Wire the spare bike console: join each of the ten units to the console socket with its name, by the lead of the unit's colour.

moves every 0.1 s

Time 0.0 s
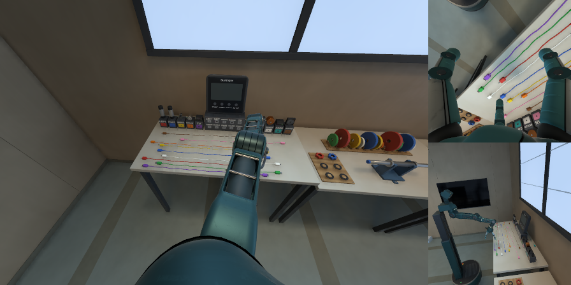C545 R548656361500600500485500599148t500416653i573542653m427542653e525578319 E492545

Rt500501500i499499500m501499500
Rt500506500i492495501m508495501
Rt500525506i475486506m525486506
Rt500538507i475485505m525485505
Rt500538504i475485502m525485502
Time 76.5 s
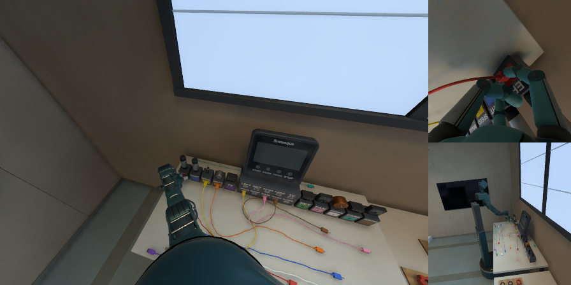C545 R448703366520576561515436575025t500530606i515509649m487508649e471630289 E492545

R501500505502500505500
R501500504
R501500504501500502500
hold
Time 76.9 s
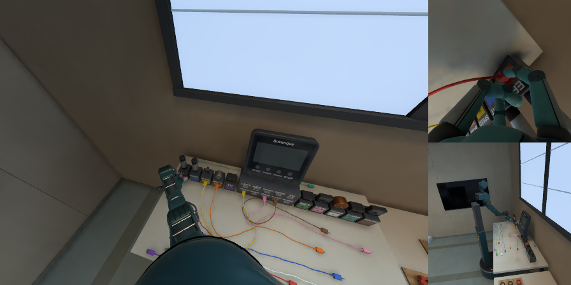C545 R448703365516576563517435574025t500529607i515509649m487508649e472633286 E492545

hold
Ri497498497m503498497
Ri510506498m490506498
hold
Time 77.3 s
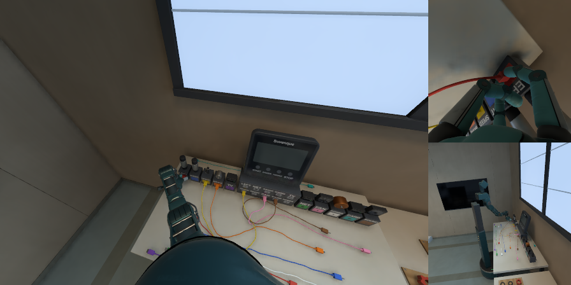C545 R448703365516576563518435574027t500530606i517510648m485509648e472633286 E492545

R501499504i510506497m490506497
Ri506503502m493504502
Ri500500504m498501504
Ri497498504m506496503
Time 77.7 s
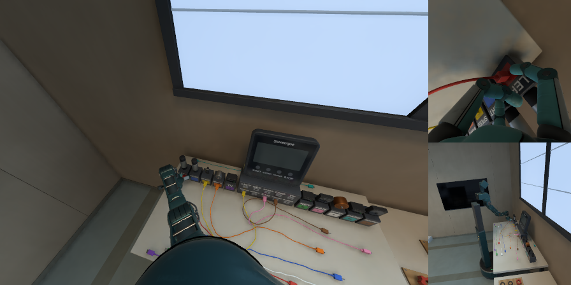C545 R448703366516576563518435574041t500530606i526515649m476514648e472633285 E492545

Ri495497503m510494502
Ri497498502m508496503
Rm499500503
Rm495503502
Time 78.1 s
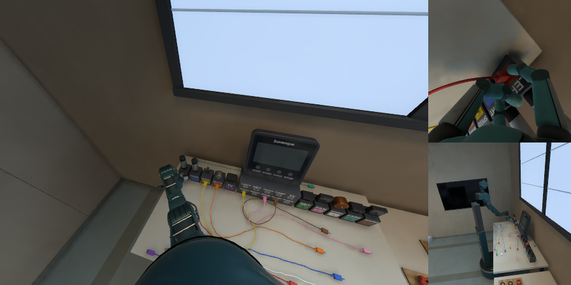C545 R448703366516576563518435574032t500530607i521512652m483510652e472633285 E492545

Ri501501501m495503500
R499499498500499500500m494504500
R496492486500497500500m492505500
R493485472499495500500m495503500
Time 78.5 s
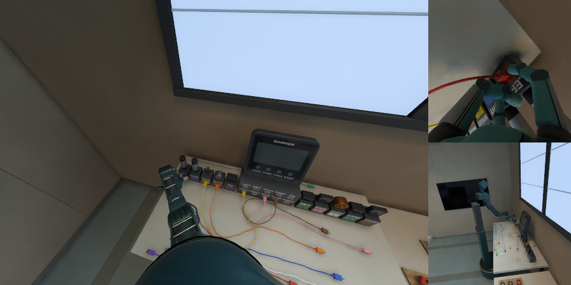C545 R447702363515576563516435574038t500530606i522513653m477514652e473635283 E492545

R494483467499490500500m500500501
R495484469499485500500m503498500
R496486472499483499500
R497487474499482499500m502499500
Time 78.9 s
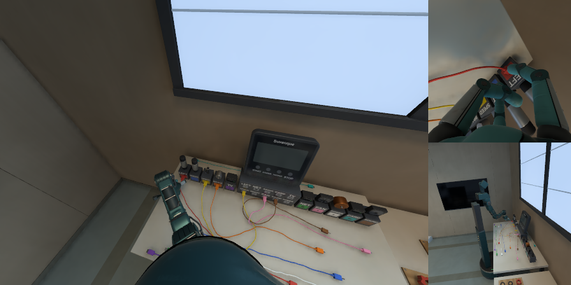C545 R444695350502577564501436577038t500529607i522513653m477513652e478643271 E492545

R500490474499482499500
R502492472499482499500
R504494471499482499500
R507496471499483499500
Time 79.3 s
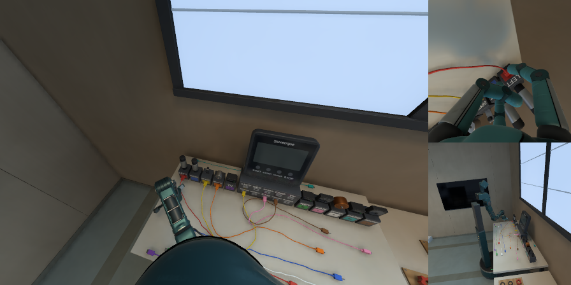C545 R445691338486578561479437575038t500530606i522513653m477513653e483647261 E492545

R509499472500483500500
R510501473501482500500
R510501473502482500500
R510500473502483500500
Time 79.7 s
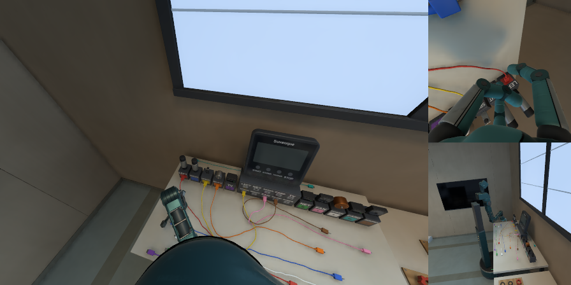C545 R448691326470577556460437566037t500530606i522513653m477513653e491650249 E492545

R510500473501483500500
R509501473501482500500
R509501474501482499500
R509501474501482498500
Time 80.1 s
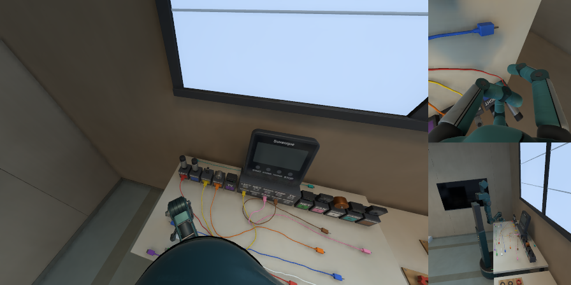C545 R452691314457576548444436552037t500530607i522513653m477513653e497651239 E492545

R509502473499483498500
R509503473498483498500
R509504475498483498500
R508505475497482497500
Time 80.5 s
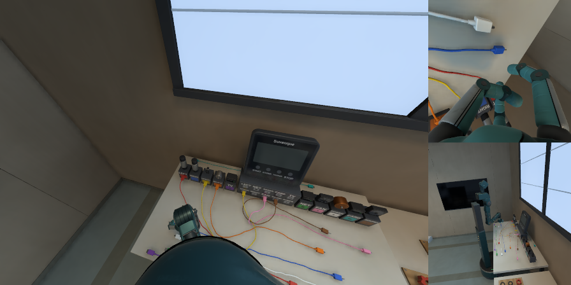C545 R456692302448578534430438537037t500530606i522513653m477513653e501651231 E492545

R508506475496483497500
R508507476496483497500
R507508476496484498500
R506507477497486498500
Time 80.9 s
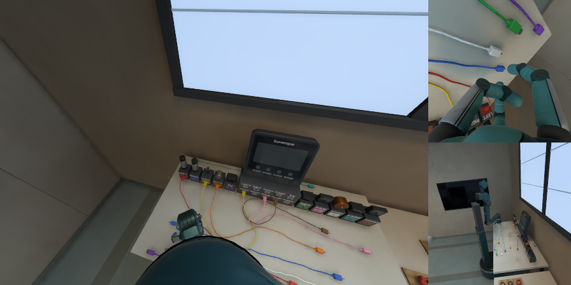C545 R459695291445582516421443521037t500529607i522513653m478513653e503650226 E492545

R504504485498492499500
hold
R500500500500500500500
hold
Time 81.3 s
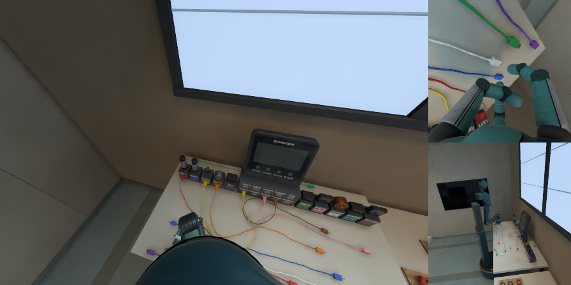C545 R460696287445583511419444516037t500530606i522513653m478513653e504650224 E492545

R500502501
R497511501500503500500
R495521501500506500500
R495524500500507499500
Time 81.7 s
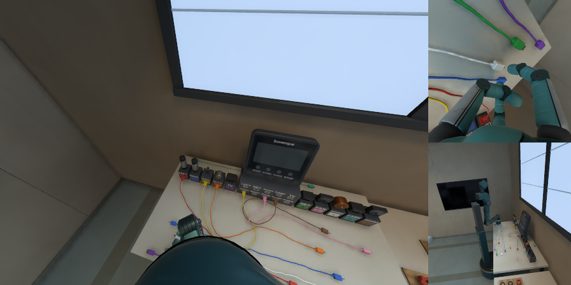C545 R459702287446583514420444521037t500530607i522513653m478513653e504650224 E492545

R497522500501506499500
R499518500
R500513500500501500500
R500507500
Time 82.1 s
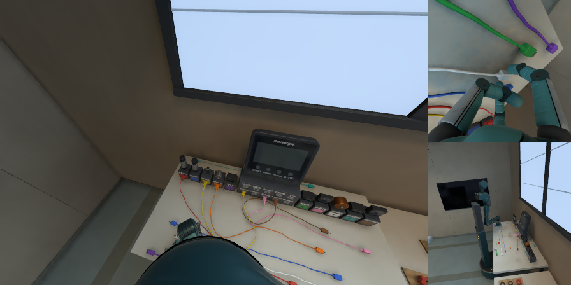C545 R458709287447583516420444524037t500530606i522513653m478513653e505649223 E492545

hold
hold
hold
Ri487493500m512493500
Ri479488488m521488488
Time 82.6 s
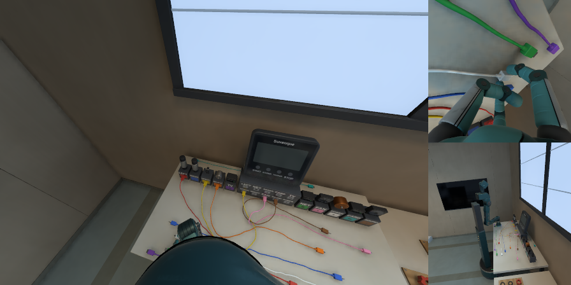C545 R458709287447583516420444524030t500530606i518511653m483510653e505650223 E492545

Ri479488488m521488488
Ri479488486m521488486
Ri480488486m520488486
hold
hold
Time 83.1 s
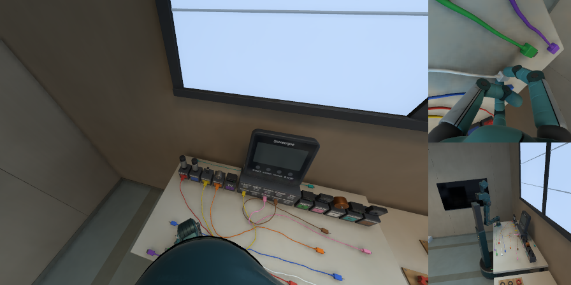C545 R458709287447583516420444524025t500530606i515508650m486508649e505650223 E492545

hold
hold
R504482503500501501500
R510466507501503502500
R523469516502507505500
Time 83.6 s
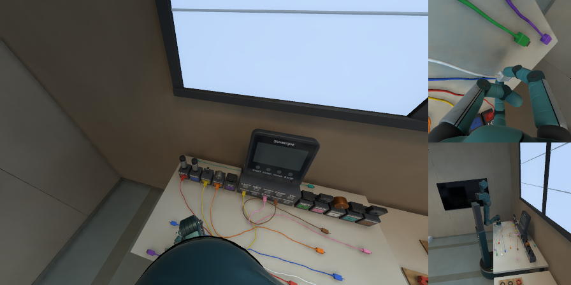C545 R461700290446582519422442525025t500530607i515508650m486508649e504649223 E492545

R535482524503512508500
R542492529504515509500
R544498530505515509500
R545500529506515508500
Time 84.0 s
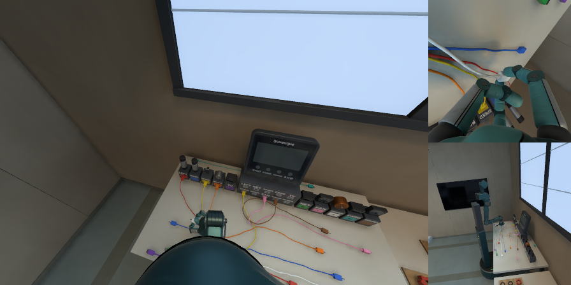C545 R479697302440572536438431536025t500530606i515508650m486508649e496650222 E492545

R547500527506516507500
R549500522506516506500
R550500518506516505500
R551500513505516504500
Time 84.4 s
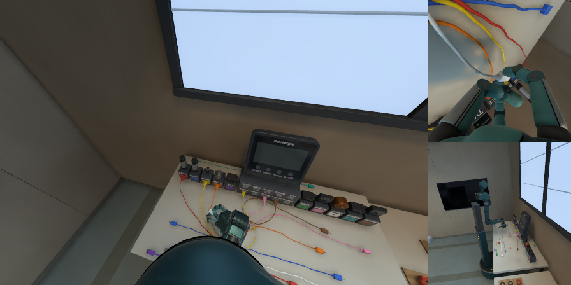C545 R500696312445563555454422542025t500530607i515508650m486508649e492651229 E492545

R552499508504516503500
R553498501503516503500
R553498495503516502500
R551499490502516500500
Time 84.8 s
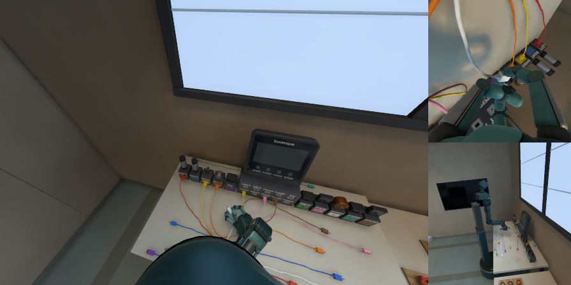C545 R524696312457557570468418547025t500530606i515509650m486508649e494651235 E492545

R550499485500516499500
R549498481499515499500
R547498478498515499500
R547499477497516499500
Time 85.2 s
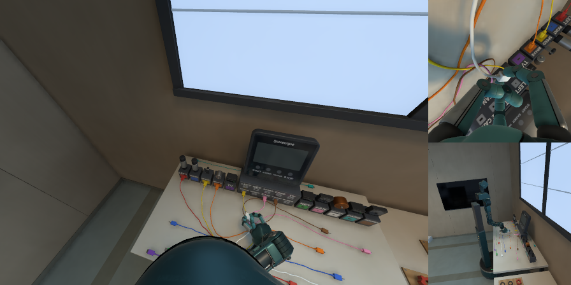C545 R545695304474559577479419555025t500530607i515509650m486508649e497651239 E492545

R548499479496516499500
R549500485494516499500
R551501492493516498500
R552501501492516498500
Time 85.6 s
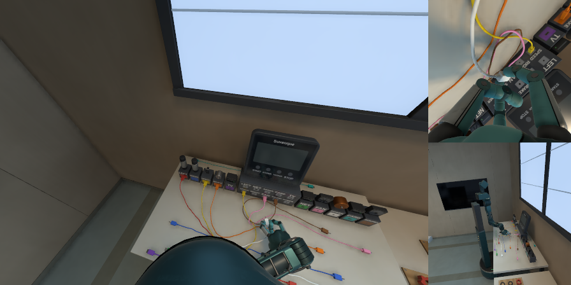C545 R568695298494565576492424565025t500530606i515509650m486508649e506651242 E492545

R551501509491515499500
R550503517490515500500
R548504521490516501500
R542506526491515501500
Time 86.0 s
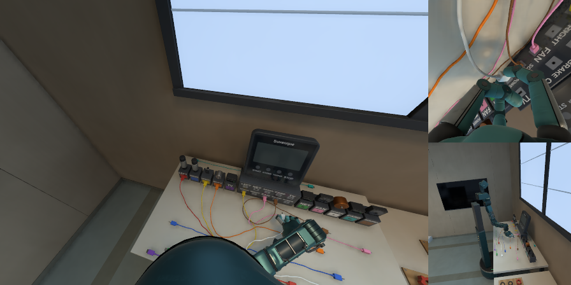C545 R589697305509575565509434575025t500530607i515508650m486508649e523646251 E492545

R534509530492513501500
R521510530494509501500
R511510525496506500500
R504506514
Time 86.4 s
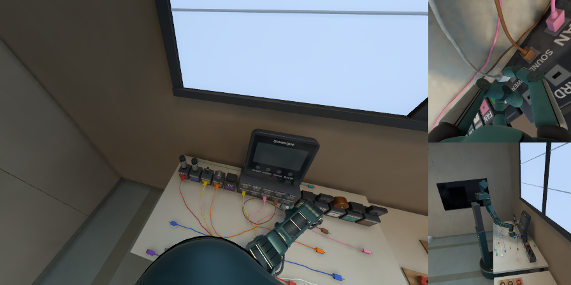C545 R598702317516580558519440578025t500530606i515508650m486508649e535639262 E492545

R500502504
R499499500500500500500
hold
hold
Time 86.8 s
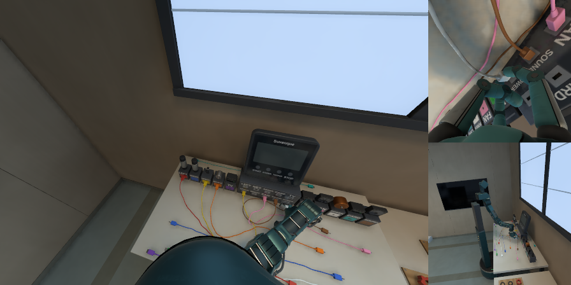C545 R598701317516580558519440578025t500530607i515508650m486508649e536638263 E492545

R502502503500501501500
R504502507501501502500
R504501512501501502500
R504500514
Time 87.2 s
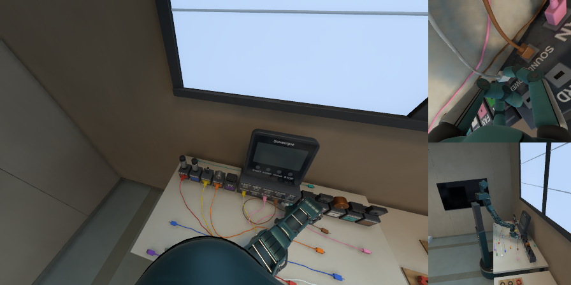C545 R599702320515580558521440577025t500530606i515508650m487508649e539636265 E492545

R504501513501500504500
R505500514502500506500
R504499513501500501500
R504499512500500494500
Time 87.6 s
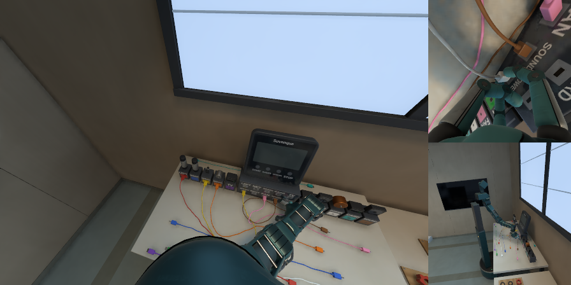C545 R600702324512580558524441577024t500530607i515509649m487508649e543632270 E492545

R503500512499500491500
R503500511498500491500
R503500509500500498500
R503500510502500504500
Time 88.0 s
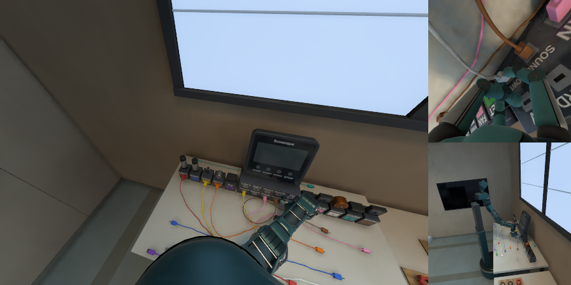C545 R600702324517580557520441578025t500530606i515508649m487508649e540634269 E492545

R504500510503499508500
R504500510503499507500
R503500511501500501500
R502499511499500495500
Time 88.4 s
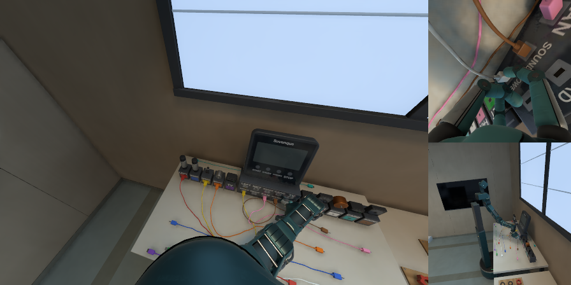C545 R600702324512580558524441577025t500530606i515508649m487508648e544631270 E492545

R502500511498500491500
R502500511499500491500
R502499507501500497500
R502499504502499504500
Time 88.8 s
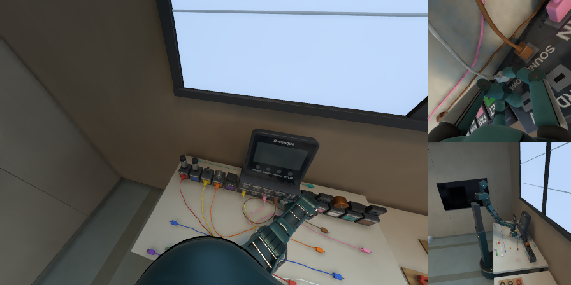C545 R600702323518580557520440578025t500530606i515508649m486508649e540635268 E492545

hold
hold
R501499505501500500500
hold
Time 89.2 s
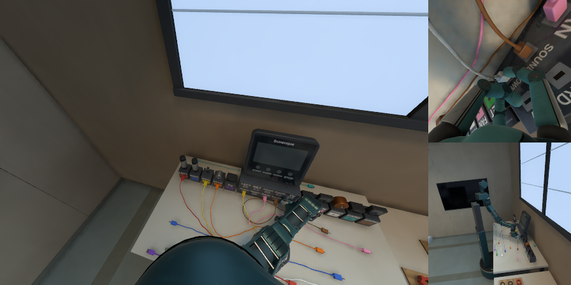C545 R600702323515580558521440577025t500529607i515508649m486508649e541634268 E492545

hold
R501499505500500500500i497498497m503498497
Ri510506498m490506498
hold
Ri510506497m490506497
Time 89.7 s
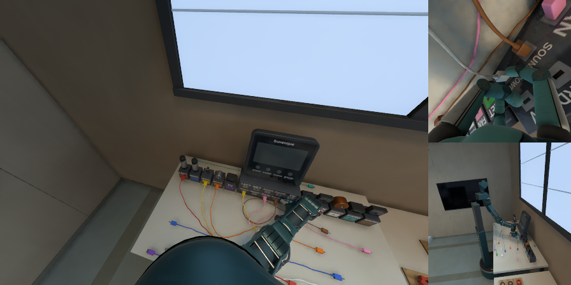C545 R600702324515580558521440577034t500530606i521512647m481511647e541633268 E492545

Ri507504501m493504502
Ri505503505m495503505
Ri497499504m502499504
Ri492495503m507496503
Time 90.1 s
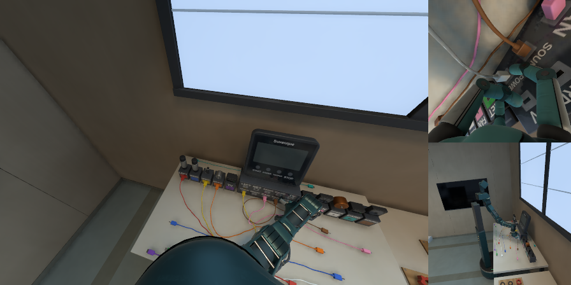C545 R600702324515580558522440577041t500530606i525514649m476514649e541633268 E492545

Ri491495503m508495503
hold
Ri499499502m501499502
Ri505503500m495503500
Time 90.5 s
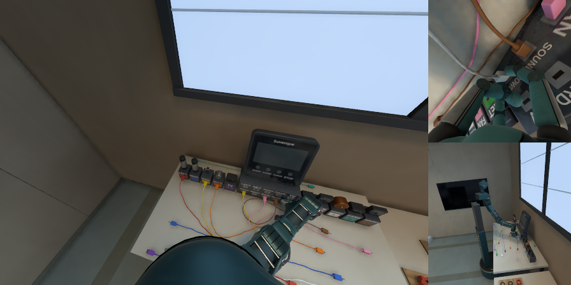C545 R600702323515580558521440577029t500529607i517510652m483510652e541633268 E492545

R499499498i510506497m490506497
R495492485500503500500i510506497m490506497
R491485470500506500500i509505497m492505497
R488483466500511500500i500500501m499500501
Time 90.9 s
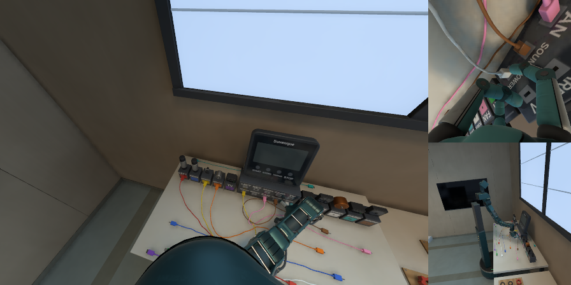C545 R598699317517580557525440576044t500530606i527515649m474515649e536638262 E492545

R489484468500516500500i496498503m503498503
R491487470500518500500i495497503m505497503
R494489472500519499500
R499491473500519500500m502499501
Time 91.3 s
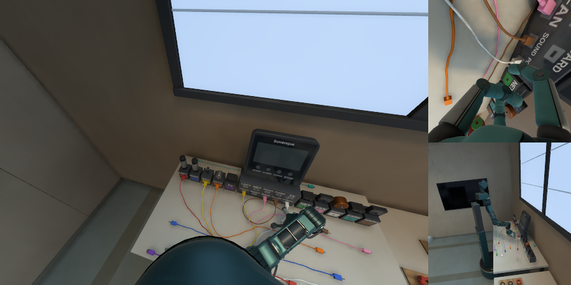C545 R595693304532580551543440567039t500530606i523513652m477513652e527644255 E492545

R505494472500519500500
R510496472500519500500
R513498473500518500500
R515500475500518500500
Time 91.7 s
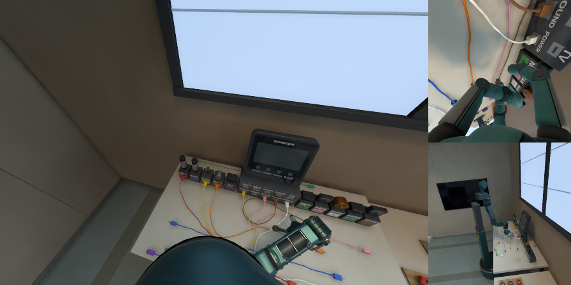C545 R599691292545580540560440553038t500530607i523513652m477513653e524646251 E492545

R516500476500519499500
R517500476500519499500
R517500476500519500500
R517500475500519500500
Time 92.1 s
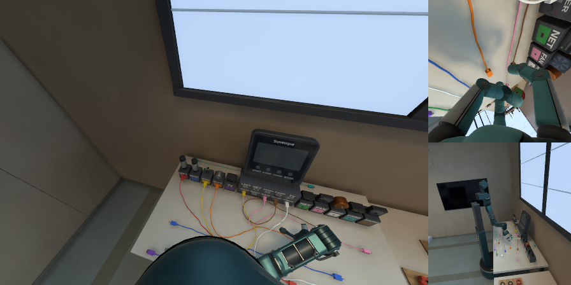C545 R606691281555579526572439534038t500530606i523513652m478513653e526645249 E492545

R517500476500518500500
R517502476500518500500
R517503476500519499500
R517504476500519499500
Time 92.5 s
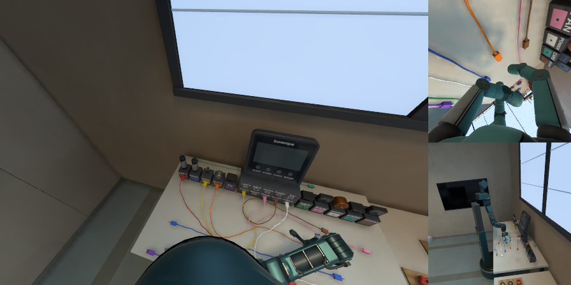C545 R614691270560579510578439512038t500529607i523513652m478513653e530644248 E492545

R517505477499519500500
R517507477499518500500
R517507477500518499500
R517508477500518499500
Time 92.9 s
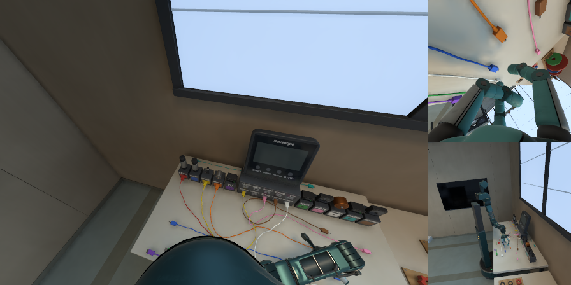C545 R621694259561579493578438491038t500530606i523513652m478513653e535642247 E492545

R516508479500515500500
R509505487500509500500
hold
R500499500
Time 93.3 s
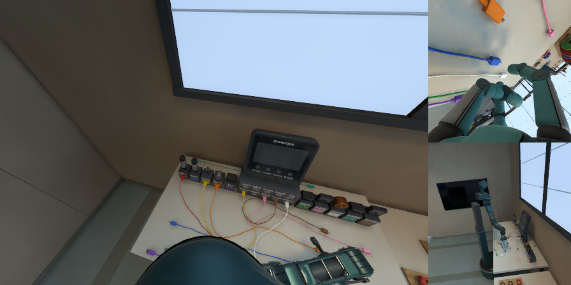C545 R625697253560579484576438479038t500529607i523513652m478513653e539640247 E492545

hold
hold
hold
R502511500
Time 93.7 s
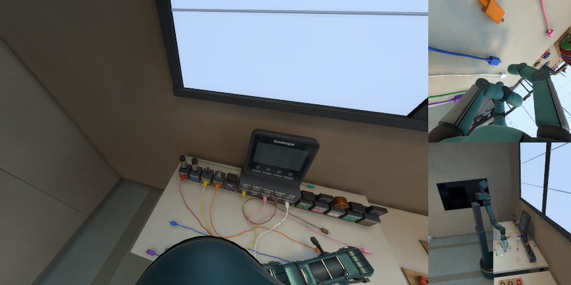C545 R626696253560579484576438479038t500530606i523513652m478513653e540639246 E492545

R504522499
R504525499
R502522500
R501517500
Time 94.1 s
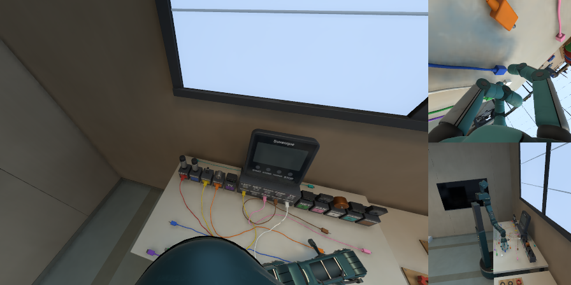C545 R627706253560579484576438479038t500530606i523513652m478513653e542638247 E492545

R500512500
R499507500
hold
hold
